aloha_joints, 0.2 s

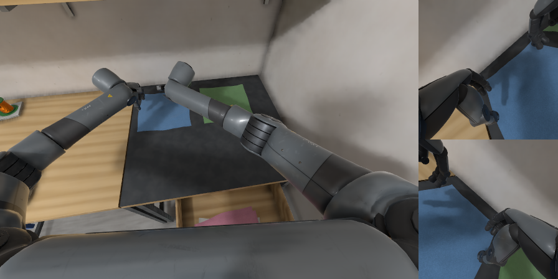R joints 62 0 -53 46 24 -59 48, 710 102 853, -1 0 -100, 98 19 -1, 49, tips 16 14 123, 27 79 125, 6 80 125, -13 40 67. L joints 38 54 -45 86 40 -54 43, 690 298 854, 1 0 -100, -100 -3 -1, 49, tips 16 -14 124, 27 -79 124, 6 -80 125, -13 -40 67. Torso joints 648. Base. Head -3 57. Camera 121 -3 1389, 54 -3 -84, -5 -100 0
[0.666, 0.936, -0.794, 1.507, 0.705, -0.948, 0.743, 0.51, 0.016, -0.014, 0.124, 0.027, -0.079, 0.124, 0.006, -0.080, 0.125, -0.013, -0.040, 0.067, 1.085, -0.004, -0.926, 0.808, 0.410, -1.027, 0.839, 0.51, 0.016, 0.014, 0.123, 0.027, 0.079, 0.125, 0.006, 0.080, 0.125, -0.013, 0.040, 0.067, 0.648, 0.000, 0.000, 0.000, -0.051, 1.000]

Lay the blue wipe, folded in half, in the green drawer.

[0.668, 0.934, -0.795, 1.503, 0.706, -0.947, 0.742, 0.51, 0.016, -0.015, 0.124, 0.026, -0.079, 0.124, 0.006, -0.079, 0.125, -0.013, -0.040, 0.067, 1.088, -0.006, -0.926, 0.800, 0.412, -1.024, 0.838, 0.51, 0.016, 0.014, 0.123, 0.026, 0.079, 0.125, 0.006, 0.080, 0.125, -0.013, 0.040, 0.067, 0.648, 0.000, 0.000, 0.000, -0.050, 1.000]
